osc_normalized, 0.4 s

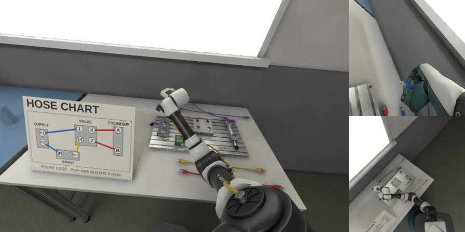R 627 -486 103, 32 -34 -89, 93 -6 36, 2, tips 18 35 106, 18 59 108, 6 44 63, -10 42 56, -22 42 51. Base. Head -41 36. Camera 112 -62 565, 55 -53 -65, -65 -76 7

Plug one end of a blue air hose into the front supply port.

[-0.160, 0.051, 0.081, -0.360, 0.014, 0.256, 1.00, 0.000, 0.000, 0.000, 0.000, 0.000, 0.000, 0.000, 0.000, 0.000, 0.000, 0.000, 0.000, 0.000, 0.000, 0.000, 0.000, 0.000, 0.000, 0.000, 0.000]
